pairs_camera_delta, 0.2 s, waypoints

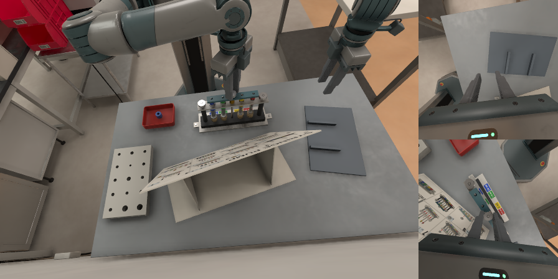R 74 -153 623, 11 46 88, 58 -75 32, 26. L 396 -187 654, 10 46 88, 7 88 -47, 42. Camera 659, -10 -46 -88

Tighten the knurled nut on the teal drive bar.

R: position x=+0 y=+0 z=+0 rotation rx=+2.5 ry=+11.0 rz=+21.3 grip=-26 | L: position x=+0 y=+0 z=+0 rotation rx=+0.0 ry=+0.1 rz=+0.0
